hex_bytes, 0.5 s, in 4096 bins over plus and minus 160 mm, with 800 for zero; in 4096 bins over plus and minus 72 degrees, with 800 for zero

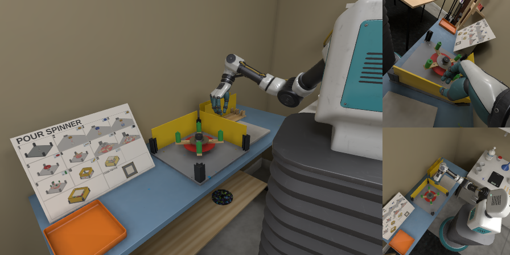R 129 408 1008, 5 100 -9, -78 -2 -63, 15, tips 15 32 125, 24 62 126, 7 62 125, -10 41 65, -22 39 59. Base. Camera 573, -2 44 90, 100 5 0

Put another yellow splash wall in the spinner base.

74766B7BC7A67C8A20D718008008008008008008008008008008008007FD7F880D800800800
